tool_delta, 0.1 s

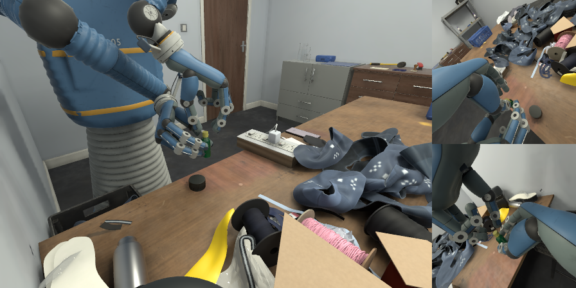R -46 321 638, 80 47 -37, -42 0 -91, 19, tips 27 51 198, 42 96 200, 11 95 200, -19 69 90. L -29 247 631, 0 100 0, -98 0 -20, 29, tips 27 -47 198, 42 -102 200, 11 -102 199, -18 -64 107. Camera 429, 0 45 89, 100 1 0

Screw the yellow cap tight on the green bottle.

R500500500500500500485t503531489i497483494m499487494r500500500 L501502503500500500499t500499499i500500500m500500500r500500499
